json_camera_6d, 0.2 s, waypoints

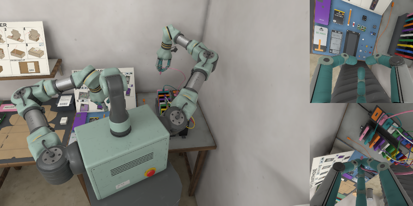R 38 -211 1252, -17 72 67, 17 70 -70, 0, tips 0 -8 146, 8 4 146, -7 3 146. L -257 11 1052, 8 53 84, 63 -68 37, 22, tips 0 19 133, 16 -10 133, -17 -10 133. Base. Camera 1002, 2 -75 -66
{"right": {"position": [0.038, -0.211, 1.252], "rotation": [0.971, 0.002, 0.241, 0.172, 0.696, -0.698], "gripper": 0.000, "thumb": [0.000, -0.008, 0.146], "index": [0.008, 0.004, 0.146], "middle": [-0.007, 0.003, 0.146]}, "left": {"position": [-0.257, 0.011, 1.052], "rotation": [-0.774, -0.498, 0.391, 0.627, -0.685, 0.371], "gripper": 0.022, "thumb": [0.000, 0.019, 0.133], "index": [0.016, -0.010, 0.133], "middle": [-0.017, -0.010, 0.133]}, "base": [0.000, 0.000, 0.000]}

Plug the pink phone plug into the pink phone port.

{"right": {"position": [0.051, -0.208, 1.284], "rotation": [0.978, 0.156, -0.136, -0.205, 0.636, -0.744], "gripper": 0.000, "thumb": [0.000, -0.001, 0.143], "index": [-0.002, -0.001, 0.141], "middle": [0.001, -0.001, 0.141]}, "left": {"position": [-0.305, 0.053, 1.033], "rotation": [-0.921, -0.285, 0.267, 0.390, -0.668, 0.633], "gripper": 0.022, "thumb": [0.000, 0.019, 0.133], "index": [0.016, -0.010, 0.133], "middle": [-0.016, -0.010, 0.133]}, "base": [0.000, 0.000, 0.000]}
